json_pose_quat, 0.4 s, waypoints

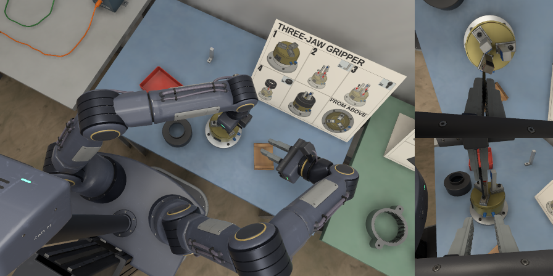R 377 -312 1089, 17 80 -57, 98 -21 0, 28. L 403 -183 1068, 0 0 -100, 97 -22 0, 4. Base. Camera 120 -241 1915, 23 12 -96, 46 -89 0
{"right": {"position": [0.377, -0.312, 1.089], "rotation": [0.291, -0.690, -0.558, -0.359], "gripper": 0.028}, "left": {"position": [0.403, -0.183, 1.068], "rotation": [0.000, -0.782, -0.623, 0.001], "gripper": 0.004}, "base": [0.000, 0.000, 0.000]}

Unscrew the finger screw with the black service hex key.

{"left": {"rotation": [0.000, -0.973, -0.230, 0.000], "gripper": 0.000}}
